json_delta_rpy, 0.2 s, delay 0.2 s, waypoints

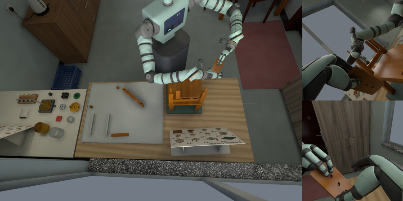R 541 -35 1078, -24 75 -62, 95 32 2, 72, tips 13 -3 104, 18 82 106, 4 81 105. L 516 29 1083, 22 -59 -77, -25 73 -63, 3, tips 13 -31 104, 18 -47 105, 4 -48 105. Base. Camera 787 -633 2007, -36 14 -92, 61 78 -12

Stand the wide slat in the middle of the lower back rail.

{"right": {"position": {"x": 1.5, "y": -2.5, "z": 3.4}, "rotation": {"roll": -0.1, "pitch": -0.3, "yaw": -0.3}, "thumb": {"thumb_x": -0.7, "thumb_y": -1.7, "thumb_z": -0.1}, "index": {"index_x": -0.1, "index_y": -0.2, "index_z": 0.0}, "middle": {"middle_x": 0.1, "middle_y": 0.0, "middle_z": -0.1}}, "left": {"position": {"x": -0.5, "y": 0.0, "z": -0.2}, "grip": 0.00, "thumb": {"thumb_x": 2.0, "thumb_y": -11.0, "thumb_z": -4.0}, "index": {"index_x": -0.8, "index_y": 7.5, "index_z": -2.8}, "middle": {"middle_x": 0.1, "middle_y": 3.8, "middle_z": -1.9}}, "base": {"forward": -0.2, "left": -0.1, "turn_left": 0.0}}
